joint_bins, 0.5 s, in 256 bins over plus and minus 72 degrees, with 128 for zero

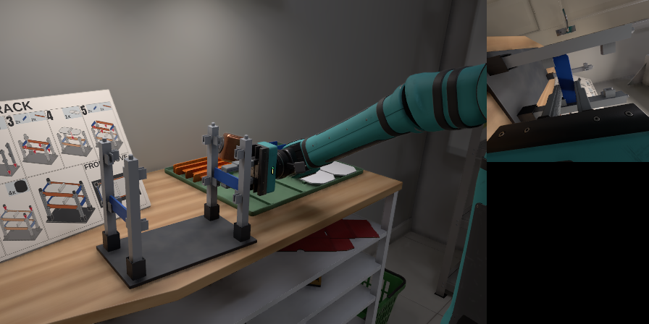R joints 39 -4 126 85 98 -32, 554 -117 123, 49 87 0, 0 0 100, 25. Camera 220 653 446, 34 -88 -33, -93 -38 4

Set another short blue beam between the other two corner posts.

128 129 129 128 128 126 0
